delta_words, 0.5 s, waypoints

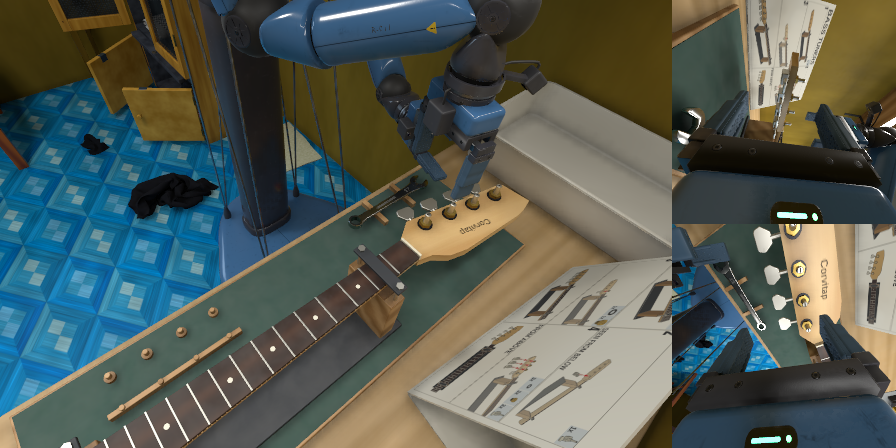R 177 379 418, 0 100 0, 42 0 -91, 94. L 239 481 561, 37 0 -93, 0 -100 0, 94. Base. Camera 605, 4 78 62, 100 -6 0

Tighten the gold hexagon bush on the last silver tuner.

done
